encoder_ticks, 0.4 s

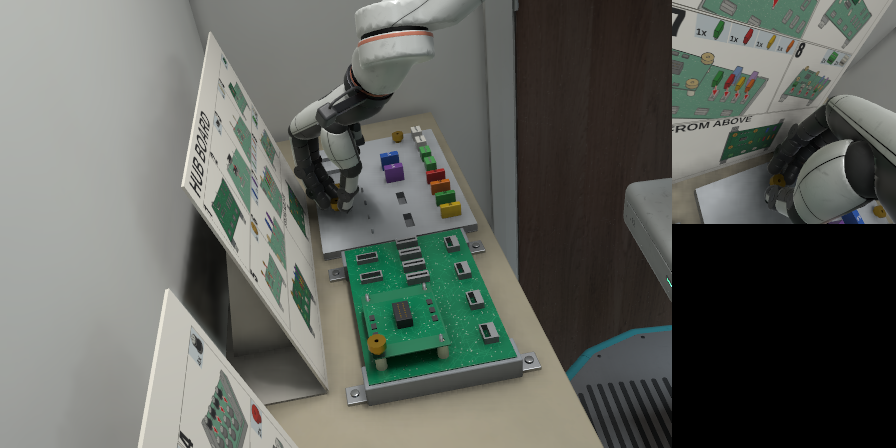R joints -6 8 112 -56 49 65, 633 -23 32, 1 0 -100, 73 -69 0, 11, tips 22 50 176, 34 82 178, 9 81 178, -14 58 83, -31 58 75. Torso joints 393. Camera 528 809 561, 11 -82 -57, -99 -2 -17
1974,2137,3324,1415,2608,2786,11,22,50,176,34,82,178,9,81,178,-14,58,83,-31,58,75,393

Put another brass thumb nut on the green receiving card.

1975,2126,3310,1427,2630,2754,0,22,56,174,33,79,177,8,78,177,-15,60,80,-31,59,73,393
